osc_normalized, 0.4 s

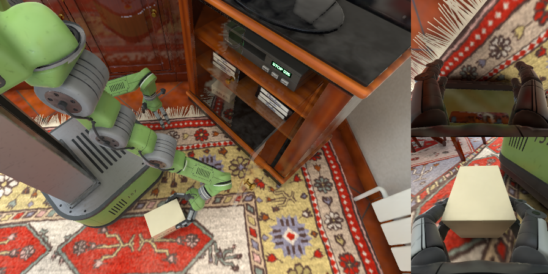R 69 -399 87, -83 31 -45, 35 94 0, 94, tips 18 -56 148, 18 54 147, -18 54 147, -18 -56 147. L 332 6 152, -6 0 -100, 3 -100 0, 126, tips 18 74 147, 18 -74 147, -18 -74 147, -18 74 147. Camera 22 -642 1067, 37 35 -86, 67 -74 -2

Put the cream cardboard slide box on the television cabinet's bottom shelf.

[0.113, -0.004, 0.151, -0.008, -0.027, -0.017, -0.26, 0.000, 0.000, 0.000, 0.000, 0.000, 0.000, 0.000, 0.000, 0.000, 0.000, 0.000, 0.000, 0.000, 0.000, 0.000, 0.000, 0.000, 0.000, -1.00, 0.000, 0.000, 0.000, 0.000, 0.000, 0.000, 0.000, 0.000, 0.000, 0.000, 0.000, 0.000]
